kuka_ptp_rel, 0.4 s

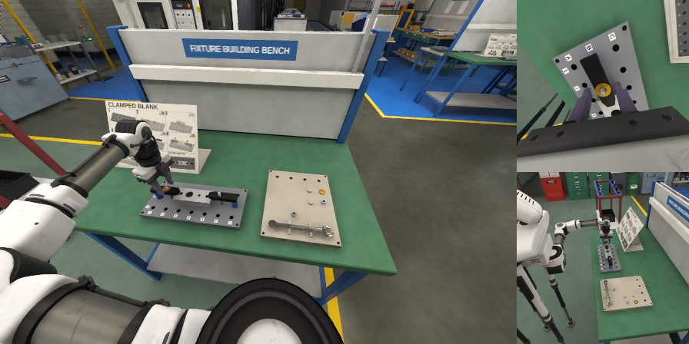R joints -94 98 88 92 -98 -92 -79, 612 403 77, 0 0 -100, 98 -17 0, 42. Torso joints 633. Base. Head 8 44. Camera 251 12 549, 71 10 -70, 14 -99 0

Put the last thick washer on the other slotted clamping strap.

PTP_REL {A1 1.20, A2 3.05, A3 -2.24, A4 5.74, A5 -3.51, A6 -1.01, A7 -7.37}
GRIP(44.5)
SET_torso({t1 -0.9})
